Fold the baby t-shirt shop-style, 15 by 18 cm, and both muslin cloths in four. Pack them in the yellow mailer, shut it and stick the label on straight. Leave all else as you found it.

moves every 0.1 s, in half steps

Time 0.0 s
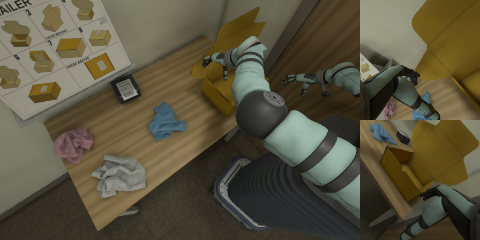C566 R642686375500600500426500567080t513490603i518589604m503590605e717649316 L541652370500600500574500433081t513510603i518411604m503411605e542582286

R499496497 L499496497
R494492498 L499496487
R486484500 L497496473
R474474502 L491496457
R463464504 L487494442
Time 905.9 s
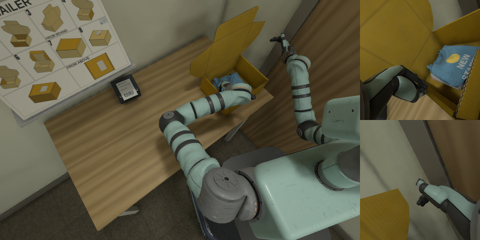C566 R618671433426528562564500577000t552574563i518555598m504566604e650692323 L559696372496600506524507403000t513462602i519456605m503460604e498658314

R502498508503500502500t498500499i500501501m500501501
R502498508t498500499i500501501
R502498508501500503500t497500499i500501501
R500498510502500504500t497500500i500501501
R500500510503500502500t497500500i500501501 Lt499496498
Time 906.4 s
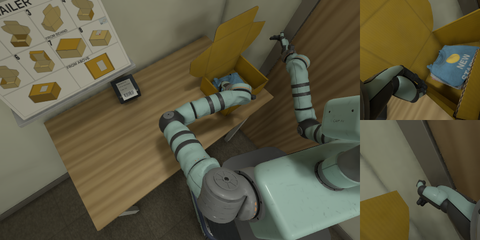C566 R619671436425525562564501577000t548574562i518557600m504567605e651691325 L559696372496600506524507403000t513462602i519456605m503460604e498658314

R500500510503500502500t497500500i500501501
R499498509503500502500i500501501
R499498509503500502500t498500500i500501501
R497498508i500501501
R496498509501500503500i500502501
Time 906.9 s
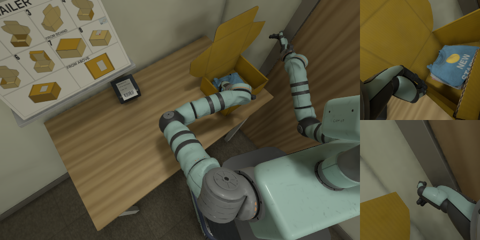C566 R619671439425521562564500577000t545574562i518558601m504567605e651690326 L559696372496600506524507403000t513462601i519457605m503461604e498658314

R494498508501500503500
R494498508503500502500t500499501i500502501
R494498508
R494496508
R494498508502500501500t499500500i500501501
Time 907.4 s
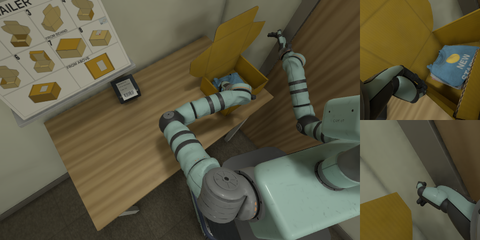C566 R618671442424519563564500577000t544573563i518561602m504567605e649689328 L559696372496600506524507403000t513462601i519457605m503461604e498658314

R494498508t499499500i500501501
R494498508i500502501
R494498508501500503500i500502501
R494496508t499500500i500502501
R494496508502500501500t499500500i500502501
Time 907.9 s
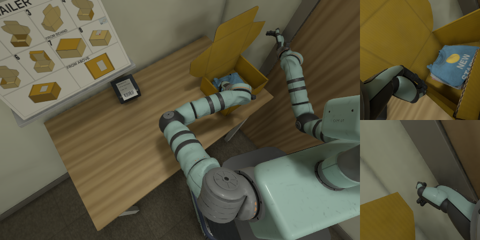C566 R616672445424517563564501577000t543572563i518564604m504567605e648688330 L559696372496600506524507403000t513462601i519457605m503461604e498658314

R494498508i500502501
R494498508502502501500i500502501
R494496508i500502501
R492496509502500501500t499500500i500502500
R492498509
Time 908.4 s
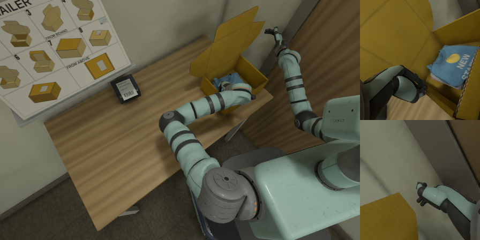C566 R615672447424515563564500577000t542572563i518567605m504567605e646686332 L559696372496600506524507403000t513462601i519457605m503461604e498658314

R494498508
R494498508502500501500
R493498507
R493498507501500503500
R493498507t500499500
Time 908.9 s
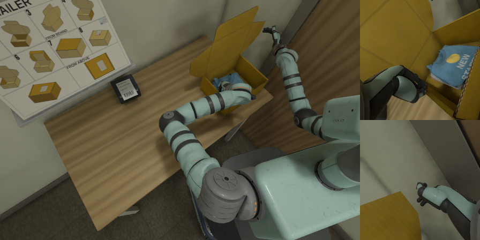C566 R613672450424514563564500577000t542572563i518568605m504567605e645685334 L559696372496600506524507403000t513462601i519457605m503461604e498658314

R493496507502500501500
R493496507
R493496507
R491498506
R491498506502500501500
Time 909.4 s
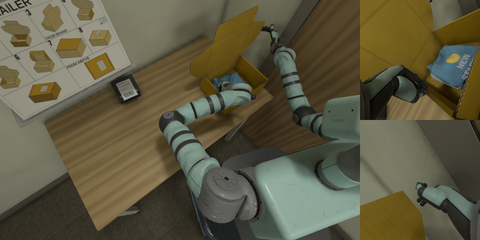C566 R611672452424513563564500577000t542571563i518568605m504567605e643683336 L559696372496600506524507403000t513462601i519457605m503461604e498658314

R491496506
R491496506
R491496503t499500499
R488498499t499501499
R488498496e499498502
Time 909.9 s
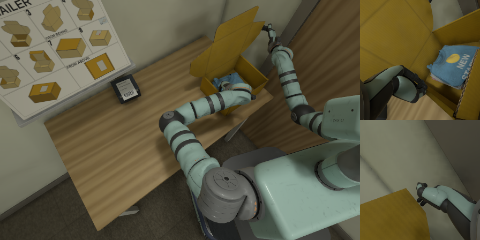C566 R608672454424512563564500577000t541572562i518568605m504567605e641682337 L559696372496600506524507403000t513462601i519457605m503461604e498658314

R489496495
R490496493
R490498493
R490498490
R490496490
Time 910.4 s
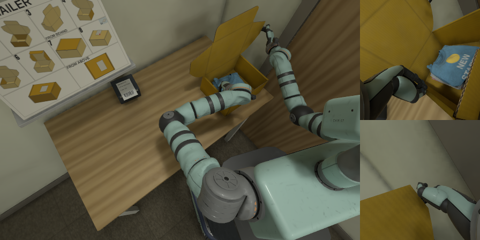C566 R606672452424512563564500577000t541572562i518568605m504567605e640683336 L559696372496600506524507403000t513462601i519457605m503461604e498658314

R491496492
R491498492
R489498492
R490496493
R495496494
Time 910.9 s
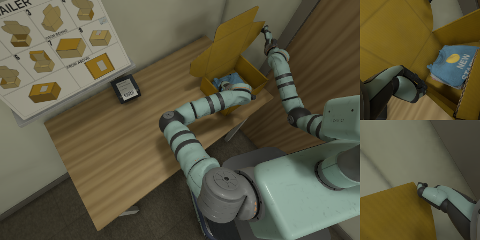C566 R604672451424512564564500577000t541572562i518568605m504567605e638684335 L559696372496600506524507403000t513462601i519457605m503461604e498658314

hold
Ri499497501
Ri499497501
hold
R499496494i500496500 Li499503498
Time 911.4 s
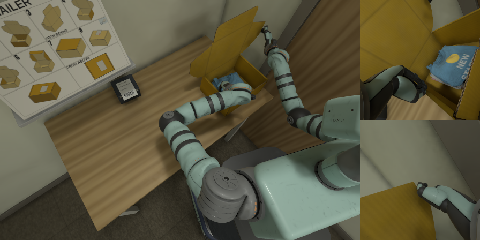C566 R603672450424512563564500577000t541572562i517569606m504567605e638684334 L559696372496600506524507403000t512462601i519457605m503460604e498658314

R501496491
R502496490i501497500
R504496488i501498500
R504496488t500499500i501499500
R502496487
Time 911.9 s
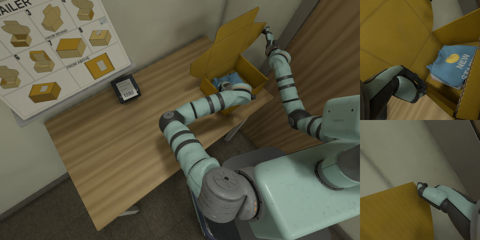C566 R605672448424512563564500577000t541572562i518568606m504567605e639686333 L559696372496600506524507403000t512462601i519456604m503460604e498658314

R502496487i500500499
R504496488i500500499
R504496488i499499499 Lt500496498
R504496488i498497500 Li500503499
R504496488i498496500
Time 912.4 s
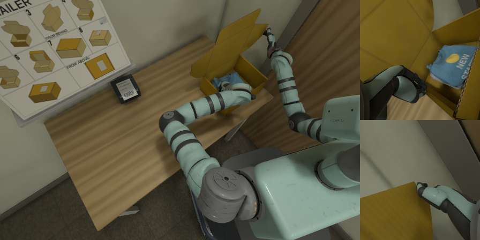C566 R606672446424512563564500577000t541571562i518570605m504567605e640688330 L559696372496600506524507403000t512462601i519457604m503460604e498658314

R504498488i498497501
R504498488i500497501
R502496487i501497501
R502496487i502495500 Li499503499
R502496487t500501500e511504495
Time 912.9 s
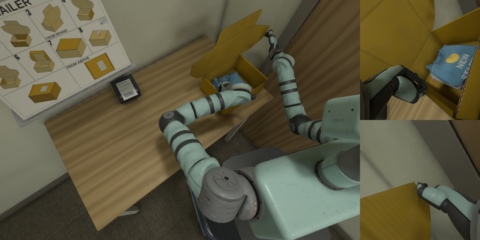C566 R607671443424512563564500577000t541572562i517569606m504567605e641689328 L559696372496600506524507403000t512462601i519457604m503460604e498658314

R502498487i502495500e513504495
R502498487i501496500e509504494
R500496486e507504493
R500496486i498498499e509504494
R502496487i498499499e508504496
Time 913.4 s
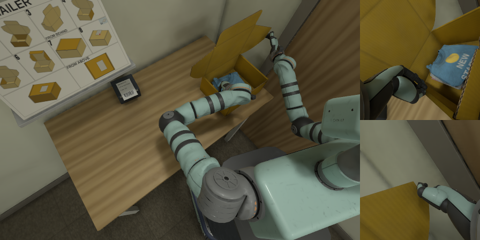C566 R608671440424512563564500577000t541572562i519568606m504567605e644691326 L559696372496600506524507403000t512462601i519457605m503460604e498658314

R501496488i498499499e508502496 Li499504499
R500496490i498499500e508500498 Lt500495499
Re504500501 Lt501495499
Ri499497501 Lt501494499i499505498
Ri501497501 L498502499
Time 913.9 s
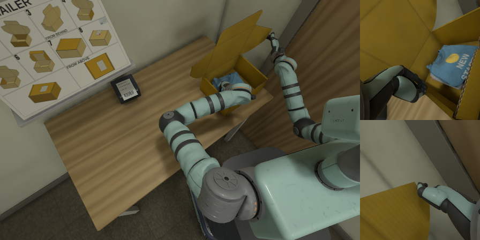C566 R609671438424512563564500577000t541572562i516569605m504567605e646691325 L559696372496600507524507403000t512462601i519457605m503460604e498658314

Ri502497501 Lt501494499i498505498
Ri502496500 Li498505498
Ri502495500
Ri501496500
Ri500497500
R498498496i499498499
R500498493i498500499 Lt501495498i500505498
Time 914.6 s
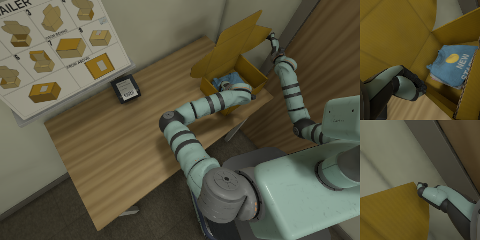C566 R609671438424512563564500577000t541572562i519568605m504567605e646691325 L559696372496600507524507403000t512461602i518456605m503460604e498658314

R502500490i498500499
R502500487i498500500
R502498487t500499500i499498500
R502498487i500497501
R502498487i501497501 Lt500496497i500504498m500501499
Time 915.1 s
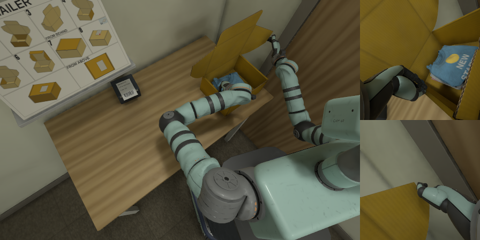C566 R610672435424512563564500577000t541572562i517569605m504567605e647693323 L559696372496600507524507403000t512461602i519456605m503460604e498658315

R502498487i502497501
R501498488i502496500e509502494
R499498487i502496500e511502495 Lt500497498
R500498486i501498500e507502493 Li499503499
R500496486i500500499e507502493 Lt500496499i499504499
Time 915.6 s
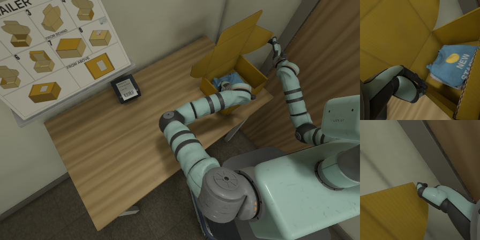C566 R610672432424512563564500577000t541572562i519567606m504567605e649694320 L559696372496600506524507403000t512461601i519457605m503460604e498658314

R499496487i498502499e508502496 Lm500502500
R497496486i498503499e506504495 Lt501495499i498505498
R497498486i498501499 Lt501495499
R497498486t500501500i498498500
R497496486500498500500i499496500
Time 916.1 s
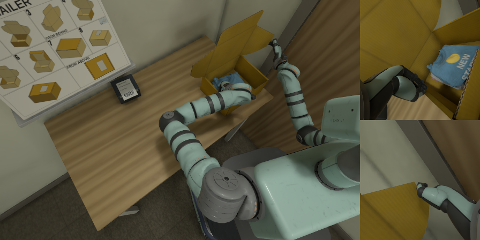C566 R610672429424512563564500577000t541572562i516570605m504568605e650695318 L559696372496600507524507403000t512461602i518456605m503460605e498658315

R497496486i500497501 Li499506498
R497496486i502497501 Lt501495499m501502499
R496496488 Lt502494499
R496498488i502496501 Li499507497
R495496487i502496500m499500500
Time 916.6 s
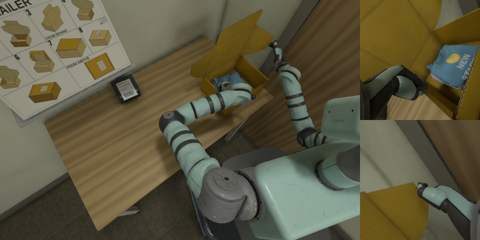C566 R610672425423512563563500577000t541572562i518568606m504568605e651696316 L559696372496600507524507403000t512460602i519456605m504459605e498658315

R495496487500498500500i501495500
R496496488i500498500
R496496488500498500500i499500499
R494496488500496500500i498503499
R494496488i498503499m501500500
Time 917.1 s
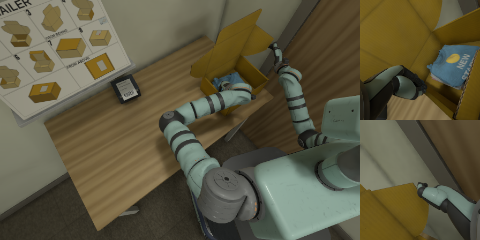C566 R609672422422512561561501579000t541573562i518568605m503569606e652697314 L559696372496600507524507403000t512460602i519456605m504459605e498658315

R495496489501498498500i498503499m502499499
R494494488501496498500i498501500m502497499
R494494488500496500500i500499500m502495499
R495496487i501498501m500494499
R496496488500498500500
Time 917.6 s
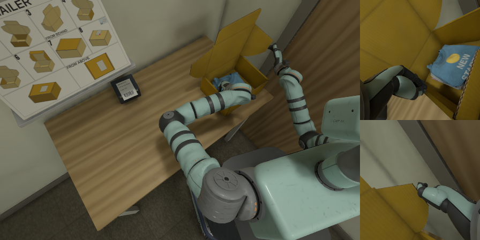C566 R608672420420512559559500580000t541573562i517569605m505568605e653697312 L559696372496600507524507403000t512460602i519456605m504459605e498658315

R494496488500496500500m498494499
R494494488500496500500m498496499
R495494489500496500500m498497500
R492496490500494500500t500499500m499499500
R492498490500494500500m500500501
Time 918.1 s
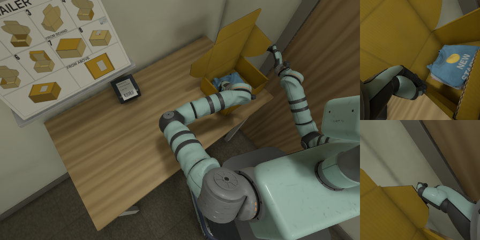C566 R606671417418512555556500583000t541572562i517568606m502567605e655697312 L559696372496600507524507403000t513460602i519456605m504459605e498658315

R494498488500494500500m502501500
R494498488500494500500m502501500
R492498490500494500500
R492496490500494500500i501498500m502499499
R492496490500494500500m501498499
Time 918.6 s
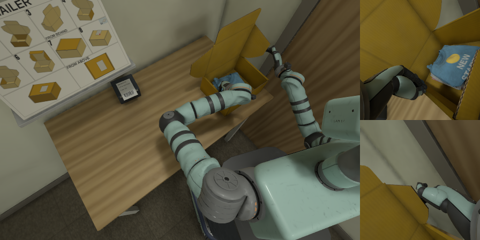C566 R605671414415512551551501586000t541571562i518569606m504569605e658697311 L559696372496600507524507403000t512460602i519456605m504459605e498658315

R492498490500494500500m501497499
R492498490501494498500m499496499
R491496489501494498500m498495500
R492496490500494500500i499498499m498496500
R494496491500494500500t500501500m498497501
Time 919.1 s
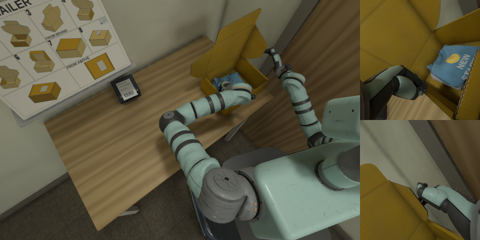C566 R603671412412513546546500589000t541572562i518567605m503566605e662696311 L559696372496600507524507403000t513460602i519456605m504459605e498658315

R495496494i498499499m499499501
Rm500501501
Ri499500501m502502500
Ri501498501m502503499
Ri502497501m502503499
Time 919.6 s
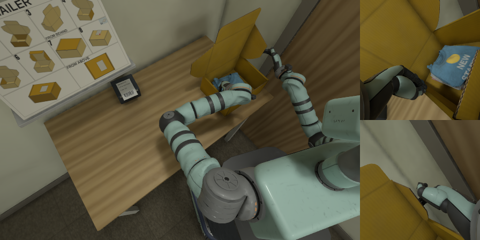C566 R603671411412513545546500589000t541572562i517568605m503568606e662696311 L559696372496600507524507403000t513460602i519456605m504459605e498658315

Rm501501499
Ri502497500m500499500
hold
R497498498500498500500i501500499m499498500
R493498495500496500500i499502499
R492496494500494500500i498502499
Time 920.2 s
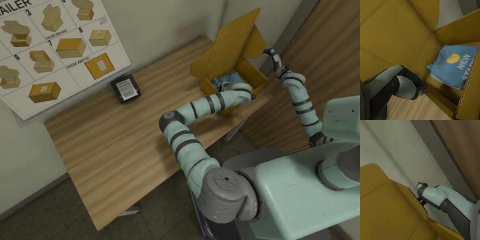C566 R602671411411513544544500590000t541573562i519568605m504568605e663696312 L559696372496600507524507403000t513460602i519456605m504459605e498658315

R490496493500494500500
R489498492500492500500i498499500
R489498492500492500500i498497501m500498500
R487496494502492501500m501497500
R487496494502492501500i500497501
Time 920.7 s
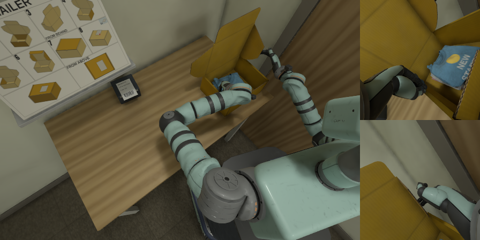C566 R600671409408512538538500592000t541573562i516569606m503568605e666694313 L559696372496600507524507403000t513460602i519456605m504459605e498658315

R490498493500492500500i502496500m501497500
R490498493500492500500m500498500
R487496494500492500500i502499500m500499500
R487496494500492500500t500499500i502500499m499501500
R487496494500490500500i502502499m498503500
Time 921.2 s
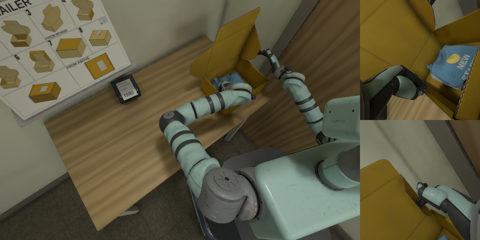C566 R597671408406511531531500595000t541572562i518567606m504566605e670692315 L559696372496600507524507403000t513460602i519456605m504459605e498658315

R487498494501490498500i501503499m498504500
R489498495500490500500i499502500m498503499
R488498496500490500500i498500500m500502499
R486496495500492500500i497498501m501499500
R486496495500492500500m501498500
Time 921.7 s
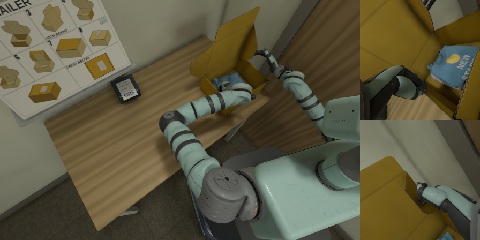C566 R594671407403511523523500597000t541571562i518571605m502570605e674688318 L559696372496600507524507403000t513460602i519456605m504459605e498658315

R487498498501490498500i498497501m501498501
R486498500500490500500i499495500m501498500
R487498498500492500500i500494500
R487496498500492500500i502495500
R487496498498492499500t500501500
